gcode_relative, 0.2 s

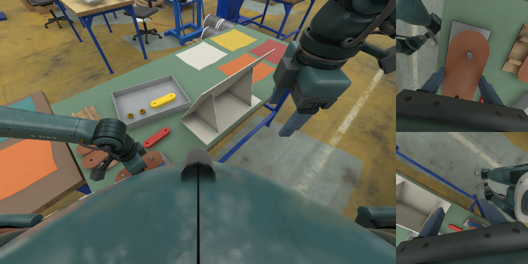R 314 -172 1184, 1 0 -100, -100 4 -1, 80. L 297 202 923, 0 0 -100, 74 68 0, 71. Base. Head 0 55. Camera 101 0 1421, 57 0 -82, 0 -100 0

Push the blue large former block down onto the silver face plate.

T2 G91 G1 X0.0 Y0.0 Z-5.4 A0.0 B0.0 C0.0 S66.9
